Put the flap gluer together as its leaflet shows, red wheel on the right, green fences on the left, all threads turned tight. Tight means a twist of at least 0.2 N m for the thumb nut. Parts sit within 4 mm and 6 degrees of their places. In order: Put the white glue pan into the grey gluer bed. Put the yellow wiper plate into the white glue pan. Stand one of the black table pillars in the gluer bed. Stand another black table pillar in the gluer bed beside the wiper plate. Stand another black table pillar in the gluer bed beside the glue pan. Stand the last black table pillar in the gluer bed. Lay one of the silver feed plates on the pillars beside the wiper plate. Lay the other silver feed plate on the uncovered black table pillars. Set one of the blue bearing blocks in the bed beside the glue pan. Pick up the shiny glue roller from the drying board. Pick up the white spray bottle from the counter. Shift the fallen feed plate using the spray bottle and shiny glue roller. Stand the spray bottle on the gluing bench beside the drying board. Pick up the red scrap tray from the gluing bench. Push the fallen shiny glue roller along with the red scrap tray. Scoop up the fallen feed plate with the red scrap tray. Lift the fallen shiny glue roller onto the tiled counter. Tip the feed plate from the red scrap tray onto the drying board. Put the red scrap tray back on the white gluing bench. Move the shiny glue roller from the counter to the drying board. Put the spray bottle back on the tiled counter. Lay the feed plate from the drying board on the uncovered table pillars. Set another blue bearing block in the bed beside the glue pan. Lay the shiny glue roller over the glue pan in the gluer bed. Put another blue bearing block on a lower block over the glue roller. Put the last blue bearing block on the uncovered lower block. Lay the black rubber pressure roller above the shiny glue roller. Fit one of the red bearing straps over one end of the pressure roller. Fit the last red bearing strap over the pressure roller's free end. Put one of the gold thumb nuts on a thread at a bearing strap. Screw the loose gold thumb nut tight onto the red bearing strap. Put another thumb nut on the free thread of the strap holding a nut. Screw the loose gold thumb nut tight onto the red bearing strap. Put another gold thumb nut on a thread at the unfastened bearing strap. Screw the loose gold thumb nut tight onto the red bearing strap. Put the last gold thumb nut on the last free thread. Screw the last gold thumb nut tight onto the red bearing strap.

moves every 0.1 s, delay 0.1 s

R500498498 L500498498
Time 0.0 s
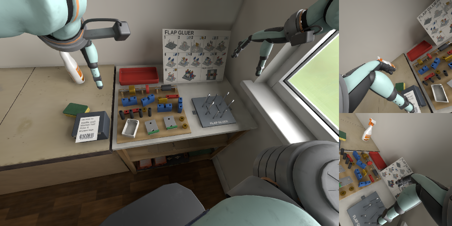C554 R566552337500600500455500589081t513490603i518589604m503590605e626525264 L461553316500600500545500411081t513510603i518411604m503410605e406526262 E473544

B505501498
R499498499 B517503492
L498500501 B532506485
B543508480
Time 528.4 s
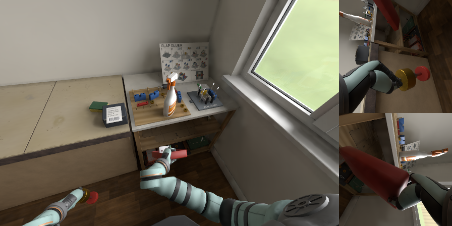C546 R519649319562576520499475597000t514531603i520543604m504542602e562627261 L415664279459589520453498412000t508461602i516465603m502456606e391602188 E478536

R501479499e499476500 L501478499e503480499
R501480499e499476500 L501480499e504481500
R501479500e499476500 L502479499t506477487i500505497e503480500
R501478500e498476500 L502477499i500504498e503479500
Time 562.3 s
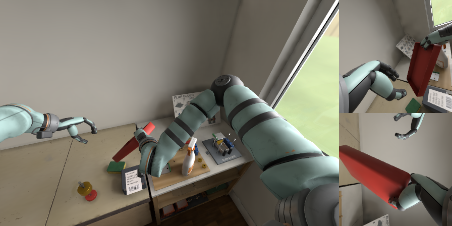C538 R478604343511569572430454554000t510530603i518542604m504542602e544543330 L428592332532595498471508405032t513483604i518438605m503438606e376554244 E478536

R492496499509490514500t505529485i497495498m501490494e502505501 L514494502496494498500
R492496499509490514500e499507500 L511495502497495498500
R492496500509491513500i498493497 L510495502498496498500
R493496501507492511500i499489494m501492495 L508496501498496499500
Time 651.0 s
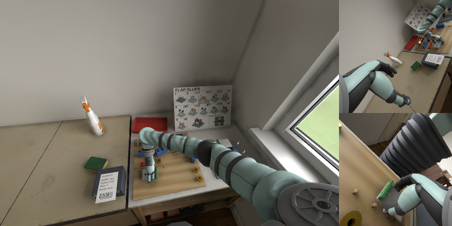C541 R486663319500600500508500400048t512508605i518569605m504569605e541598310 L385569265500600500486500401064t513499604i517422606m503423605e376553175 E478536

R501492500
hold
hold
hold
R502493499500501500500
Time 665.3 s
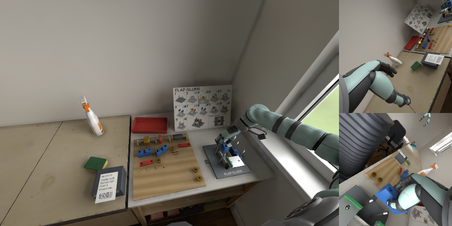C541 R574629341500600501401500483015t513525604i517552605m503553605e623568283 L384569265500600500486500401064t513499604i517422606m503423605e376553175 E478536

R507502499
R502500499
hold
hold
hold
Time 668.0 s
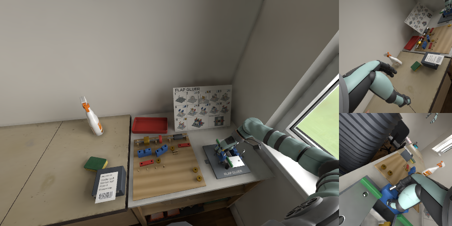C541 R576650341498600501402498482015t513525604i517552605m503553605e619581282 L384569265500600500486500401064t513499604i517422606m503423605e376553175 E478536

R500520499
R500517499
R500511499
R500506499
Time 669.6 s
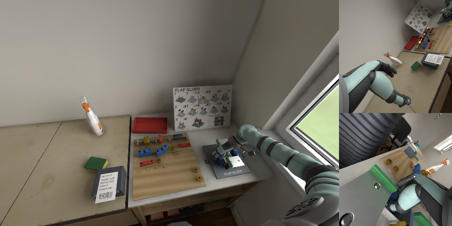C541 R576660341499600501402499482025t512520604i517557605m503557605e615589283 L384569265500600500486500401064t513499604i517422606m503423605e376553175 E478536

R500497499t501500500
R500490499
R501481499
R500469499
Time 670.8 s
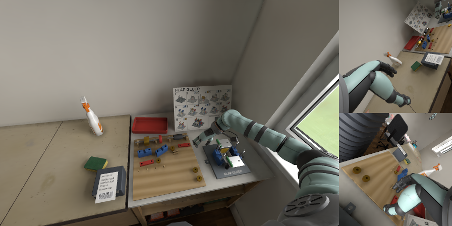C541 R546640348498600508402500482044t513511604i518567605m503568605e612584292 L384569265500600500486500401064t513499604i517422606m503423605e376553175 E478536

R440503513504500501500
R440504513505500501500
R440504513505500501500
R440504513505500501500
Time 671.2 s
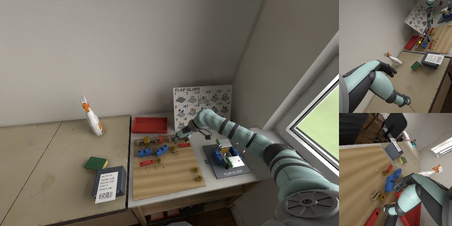C541 R520643355497599514402500481044t513511604i518568605m503568605e596592303 L384569265500600500486500401064t513499604i517422606m503423605e376553175 E478536

R440504514505500501500
R440505513505500501500
R441506513505500501500
R446507512505500501500
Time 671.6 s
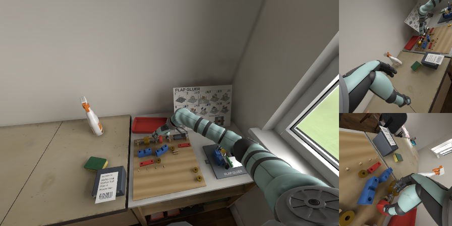C541 R493645361496598520402500481044t513511604i518568605m503568605e574596311 L384569265500600500486500401064t513499604i517422606m503423605e376553175 E478536

R454508510504500501500
R468510506503500501500
R483510503
R494507501
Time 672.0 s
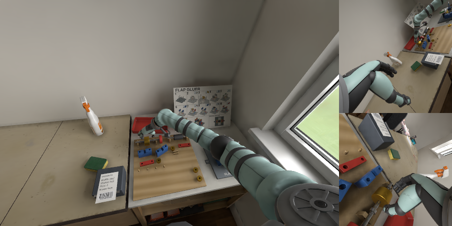C541 R475649366495597524402500481044t513511604i518568605m503568605e554596313 L385569265500600500486500401064t513499604i517422606m503423605e377553175 E478536

R500504500
R502502500501501500500
R501500499
hold
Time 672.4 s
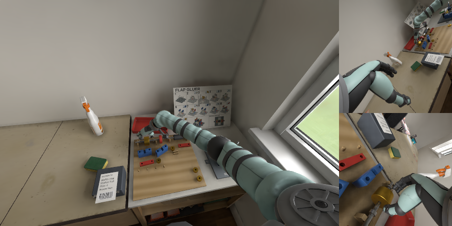C541 R474651366495597525402500482044t513511604i518568605m503568605e551597313 L385569265500600500486500401064t513499604i517422606m503423605e376553175 E478536

hold
hold
R500504500
R500509500500499500500
R500510500
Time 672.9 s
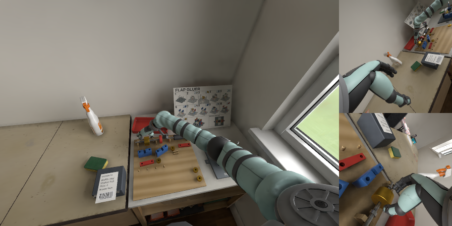C541 R474652366495597525402500482044t513511604i518568605m503568605e551597313 L384569265500600500486500401064t513499604i517422606m503423605e376553175 E478536

R501508500t500503500i500497500m500497500
R501504499t500506500i500495500m500495500
hold
Rt500505500i500495500m500495500
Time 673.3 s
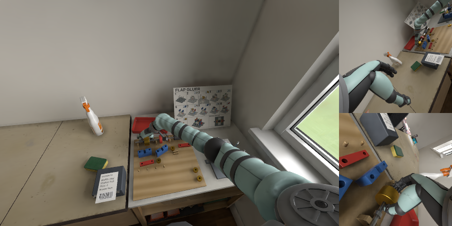C541 R474656366495597525402500481040t513513604i518565605m503565605e548598312 L385569265500600500486500401064t513499604i517422606m503423605e376553175 E478536

Rt500504500i500495500m500495500
R501498500i500495500m500495500
Rt500503500i500495500m500495500
Rt500501500i500495500m500495500
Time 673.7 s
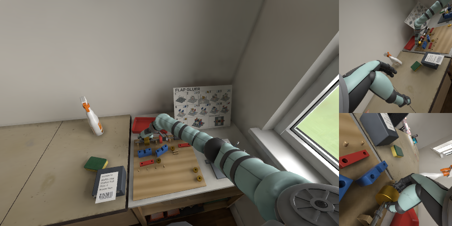C541 R474656366495597525402500481029t513518604i517559605m503559605e548598312 L384569265500600500486500401064t513499604i517422606m503423605e376553175 E478536

Rt500504499i500497499m500499499
Rt501514497i500492498m500497499
Rt502523494i500488496m500495498
Rt502524492i500486495m500493497
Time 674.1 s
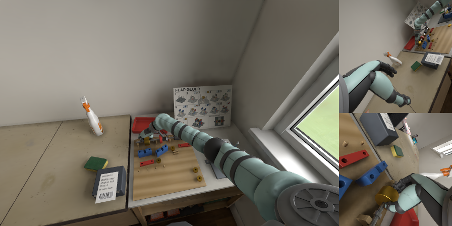C541 R474656366495597525402500481026t513518604i518557605m503558605e548598312 L385569265500600500486500401064t513499604i517422606m503423605e376553175 E478536

R501497499t502524492i499484495m500491497
R501489499
R503479499
R513469497t501524492
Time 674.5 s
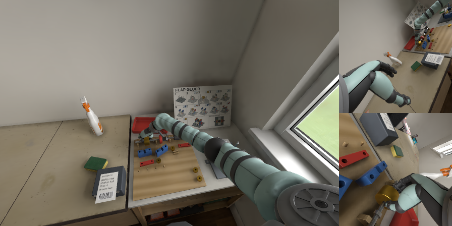C541 R474655366495597525402500481024t514520604i518557605m503557605e549597312 L385569265500600500486500401064t513499604i517422606m503423605e377553175 E478536

R526461494
R541463492
R554472490
R561480489
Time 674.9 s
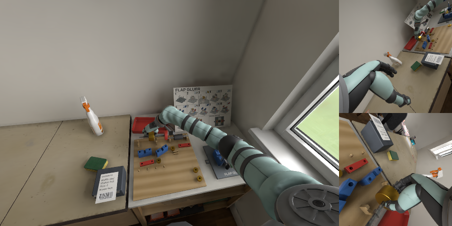C541 R484641364495596526402500481024t514520604i517557605m503556605e565595313 L385569265500600500486500401064t513499604i517422606m503423605e377553175 E478536

R562484488
R563485488
R563486488
R563487488
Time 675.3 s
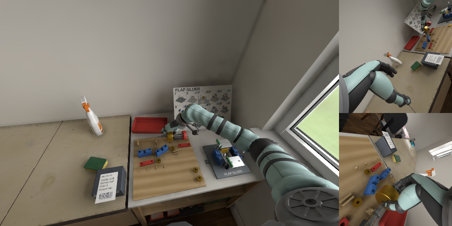C541 R510634359495596526402500481024t514520604i517557605m503556605e590591307 L384569265500600500486500401064t513499604i517422606m503423605e376553175 E478536

R563487489t499524492
R562487489
R562487488
R563487488
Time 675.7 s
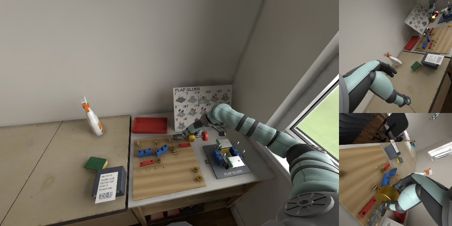C541 R537629354495596526402500481024t514520604i517557605m503557605e610583295 L384569265500600500486500401064t513499604i517422606m503423605e376553175 E478536

R563487488
R562487488500501499500
R562489488
R561495489
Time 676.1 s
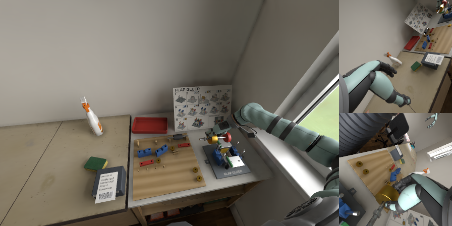C541 R565624349495597526402500481024t513520604i517557605m503557605e623571282 L384569265500600500486500401064t513499604i517422606m503423605e376553175 E478536

R556503490
R540514493
R522523496
R510525498
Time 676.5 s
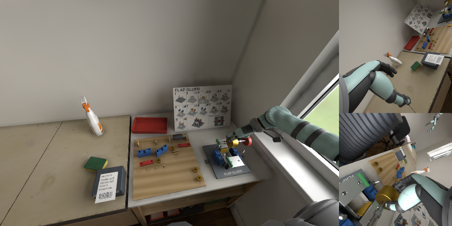C541 R587627345495597526402499482024t513520604i517557605m503557605e627569272 L384569265500600500486500401064t513499604i517422606m503423605e376553175 E478536

R503524498
R500520498
R500515498
R500507499
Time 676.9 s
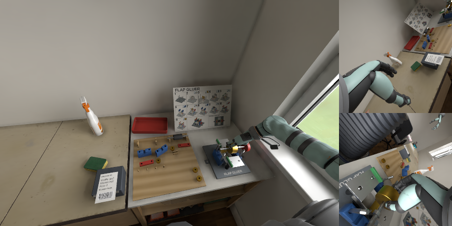C541 R590639345495597525402500482024t513520604i517557605m503557605e625577272 L384569265500600500486500401064t513499604i517422606m503423605e376553175 E478536

R500500499500500500500
hold
hold
hold
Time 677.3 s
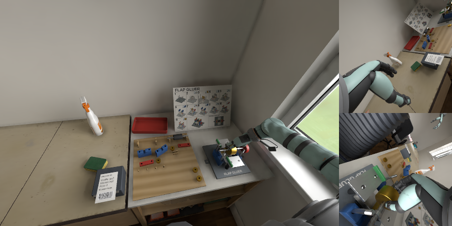C541 R590641345495597525402499481024t513520604i517557605m503557605e624579272 L384569265500600500486500401064t513499604i517422606m503423605e376553175 E478536

hold
hold
R499496499
hold
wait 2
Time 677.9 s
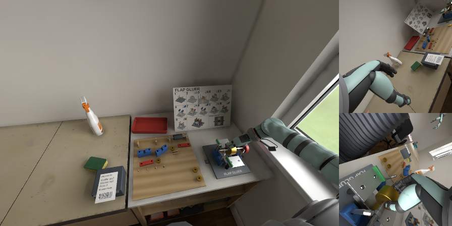C541 R590641345495597525402500481024t513520604i517557605m503557605e624579272 L384569265500600500486500401064t513499604i517422606m503423605e376553175 E478536

Rt499524491
hold
hold
hold
hold
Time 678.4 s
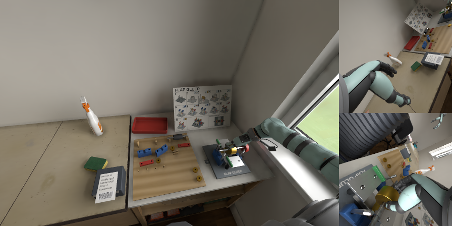C541 R590641345495597525402500482024t512520604i517556605m503557605e624579272 L384569265500600500486500401064t513499604i517422606m503423605e376553175 E478536

hold
R499498498501500497500
R498499498501500495500
R499501498501500496500
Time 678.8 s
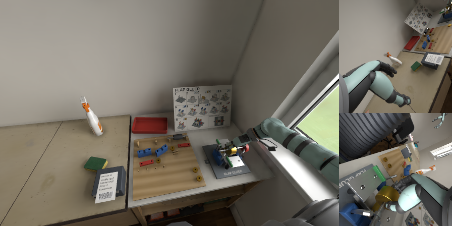C541 R589641345497597526402502482024t512519604i517556605m503557605e625579272 L384569265500600500486500401064t513499604i517422606m503423605e376553175 E478536

R499504498501500498500
R499507498
R500508499
R500508499
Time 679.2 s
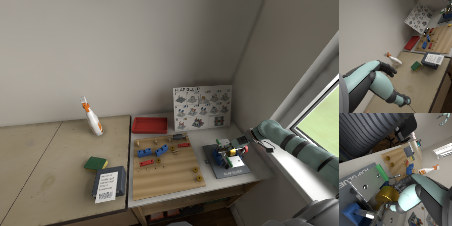C541 R589645345500596526402505482024t512520604i517556605m503557605e624580272 L384569265500600500486500401064t513499604i517422606m503423605e376553175 E478536

R500507499
Rt501525492
hold
R500497498
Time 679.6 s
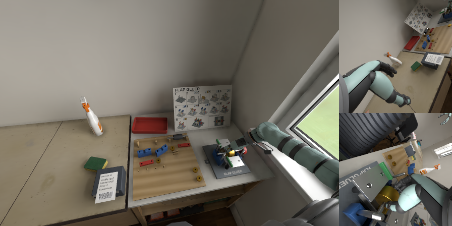C541 R589648345500596526402505482024t512519604i517556605m503557605e623582272 L384569265500600500486500401064t513499604i517422606m503423605e376553175 E478536

hold
R499497499500500499500
hold
R500497499
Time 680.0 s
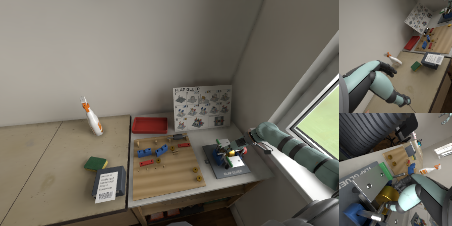C541 R589648345500597526402505482024t512519604i517556605m503557605e623582272 L384569265500600500486500401064t513499604i517422606m503423605e376553175 E478536

hold
hold
hold
R500499499500501500500t502525492
R500502499501502501500
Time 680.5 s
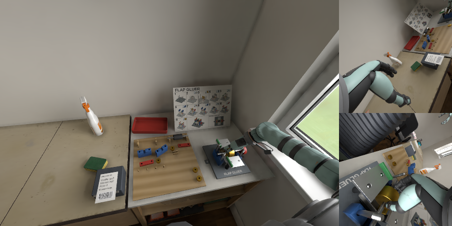C541 R589648345500597526402505482024t512519604i517556605m503557605e623582272 L384569265500600500486500401064t513499604i517422606m503423605e376553175 E478536

R500503499
R501503499500501500500
R500503499
R500504499
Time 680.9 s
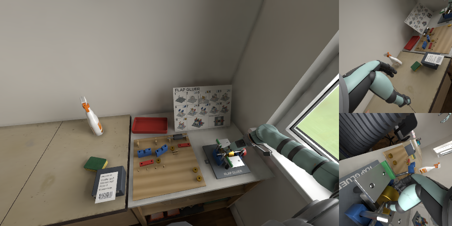C541 R589651345499596526401504484024t512519604i517556605m503557605e622584272 L384569265500600500486500401064t513499604i517422606m503423605e376553175 E478536

R500504499
R500504499
hold
hold
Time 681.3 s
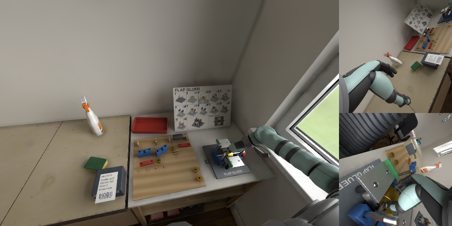C541 R589654345499596526401504484024t512519604i517556605m503557605e621586272 L384569265500600500486500401064t513499604i517422606m503423605e376553175 E478536

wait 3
R500499499
hold
hold
R500500499t502519495i500489497m501494499
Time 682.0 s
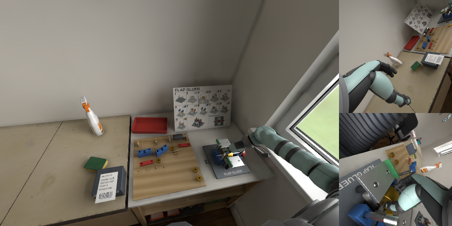C541 R589654345500596526401504484024t512519604i517556605m503557605e621586272 L384569265500600500486500401064t513499604i517422606m503423605e376553175 E478536

Rt500507499i500496499m500498500
Rt500499500i500501500m500501500
Rt500499500
Rt500499500i500502500m500502500
Rt500498500i500502500m500503500
Rt500495500i500506500m500506500
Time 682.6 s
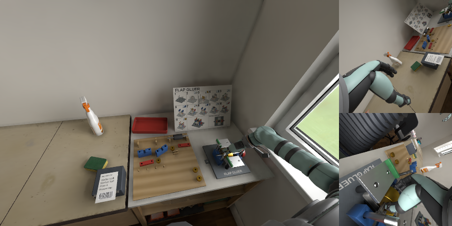C541 R589654345500596526401504484029t512517605i517558605m503558605e621586272 L384569265500600500486500401064t513499604i517422606m503423605e376553175 E478536

Rt501496500i500508500
Rt501498500i500508500
Rt501500500i501506500
R500497499t500501500m501500500
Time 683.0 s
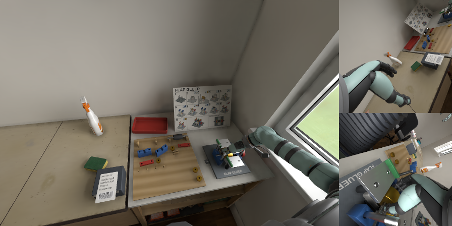C541 R589654345500596526401504484038t512513605i517565605m503564605e621586272 L384569265500600500486500401064t513499604i517422606m503423605e376553175 E478536

R500490499
R500480499t500501500i500498500
R500467499i500497500
R496460500500501500500t500502500m500499500
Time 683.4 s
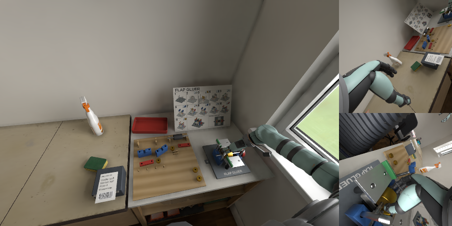C541 R589650345500596526401504484039t513514605i518568605m504564605e623584272 L384569265500600500486500401064t513499604i517422606m503423605e376553175 E478536

R482466501499506501500t500503500i500499500
R465477502497511501500t501510498i499495499m500496499
R451490504496516501500t500501500i500499500m500499500
R441501505495519501500i500498500
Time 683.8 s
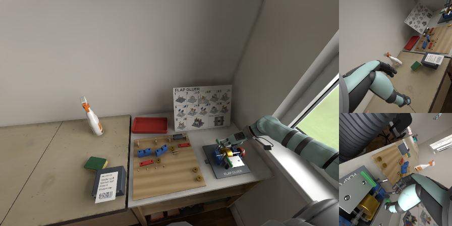C541 R581636345502597524400504493033t513517604i518564605m504563605e626575273 L384569265500600500486500401064t513499604i517422606m503423605e376553176 E478536

R438507505495521502500
R438510505496521502500
R437512504496521503500e475529525
R437512504496521504500e468539522
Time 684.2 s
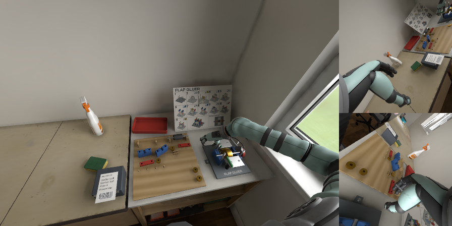C541 R555639348507599515403504523033t513517605i518562605m504562605e620578283 L384569265500600500486500401064t513499604i517422606m503423605e376553175 E478536

R438512505496520503500e461542519
R438512505497520503500
R437513505497521504500
R438513504497521504500
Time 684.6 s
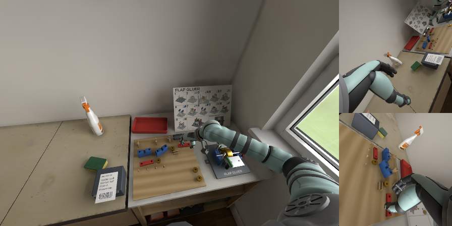C541 R528646350506600506415502552033t513517605i518562605m504562605e604595292 L384569265500600500486500401064t513499604i517422606m503423605e376553175 E478536

R443511504498519504500
R451509503498516503500
R464507502499512502500
R477505501500508502500
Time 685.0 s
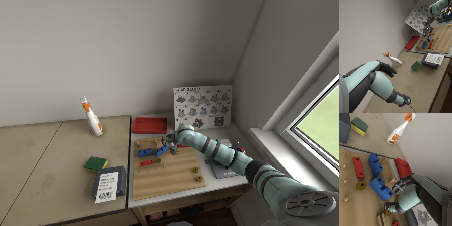C541 R503651352502600500433501574033t513517605i518562605m504562605e581609296 L384569265500600500486500401064t513499604i517422606m503423605e376553175 E478536

R489504500
R498503499
hold
R501500499
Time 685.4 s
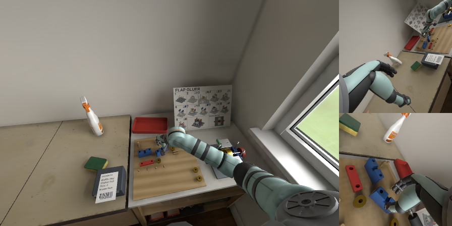C541 R497653352500600500438500579033t513517605i518562605m504562605e575611296 L384569265500600500486500401064t513499604i517422606m503423605e376553175 E478536

R501500500500501500500
hold
hold
R501498499
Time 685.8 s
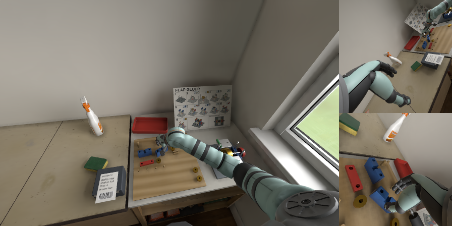C541 R497654352500600500439500579033t513517605i518562605m504562605e574612296 L384569265500600500486500401064t513499604i517422606m503423605e376553175 E478536

hold
R501503499
R501511500
R501516500
R501515499
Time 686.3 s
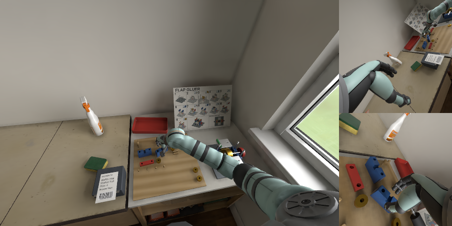C541 R496656352500600500439500579033t513517605i518562605m504562605e574612295 L384569265500600500486500401064t513499604i517422606m503423605e376553175 E478536

R501509500t500505500i500496500m500495500
R501503500
Rt500505500m500495500
Rt500505500i500496500m500495500
